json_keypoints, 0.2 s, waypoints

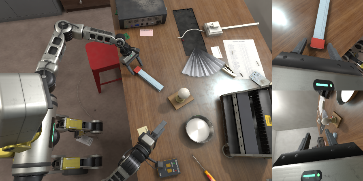R 561 8 223, 69 69 -21, -2 -27 -96, 51. L 472 405 26, 43 -42 -80, -70 -71 0, 70. Camera 433 -118 1001, 3 36 -93, 100 -5 1
{"right": {"points": [477.5, -74.8, 247.5, 561.2, 17.6, 256.4, 560.1, -1.7, 188.6]}, "left": {"points": [421.0, 456.1, 121.4, 440.7, 373.1, 25.7, 503.9, 437.1, 25.5]}}

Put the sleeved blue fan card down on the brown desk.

{"right": {"points": [477.3, -74.9, 247.6, 561.1, 17.6, 256.6, 559.9, -1.7, 188.8]}, "left": {"points": [413.3, 463.7, 146.2, 433.1, 380.5, 50.8, 496.2, 444.6, 50.4]}}
